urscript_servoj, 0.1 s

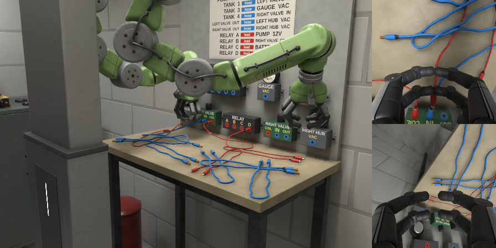R joints 49 -27 75 65 152 140 -39, 406 -417 178, 33 24 -91, -58 82 0, 13, tips 18 -15 130, 18 14 130, -18 15 130, -18 -14 130. L joints -3 -2 48 59 45 -131 -32, 523 182 84, 0 4 -100, -13 99 4, 0, tips 18 7 132, 18 -6 133, -18 -8 130, -18 8 130. Torso joints 822. Base. Camera -512 -889 395, 68 70 -21, 72 -69 0
servoj([0.8569, -0.4666, 1.3043, 1.1370, 2.6471, 2.4393, -0.6797]) # right
rq_move(228) # right
set_thumb([0.018, -0.015, 0.130]) # right
set_index([0.018, 0.014, 0.130]) # right
set_middle([-0.018, 0.015, 0.130]) # right
set_ring([-0.018, -0.014, 0.130]) # right
servoj([-0.0576, -0.0400, 0.8296, 1.0249, 0.7925, -2.2934, -0.5546]) # left
rq_move(255) # left
set_thumb([0.018, 0.007, 0.132]) # left
set_index([0.018, -0.006, 0.133]) # left
set_middle([-0.018, -0.008, 0.130]) # left
set_ring([-0.018, 0.008, 0.130]) # left
set_torso([0.822])
set_base([0.000, 0.000, 0.0000])

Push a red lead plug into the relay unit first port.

set_index([0.018, 0.015, 0.130]) # right
set_middle([-0.018, 0.014, 0.131]) # right
set_ring([-0.018, -0.015, 0.130]) # right
servoj([-0.1836, -0.0225, 0.8026, 1.0227, 0.7549, -2.2053, -0.5458]) # left
set_thumb([0.018, -0.010, 0.118]) # left
set_index([0.018, 0.020, 0.111]) # left
set_middle([-0.018, 0.014, 0.114]) # left
set_ring([-0.018, -0.014, 0.114]) # left
set_base([0.000, 0.000, -0.0003])
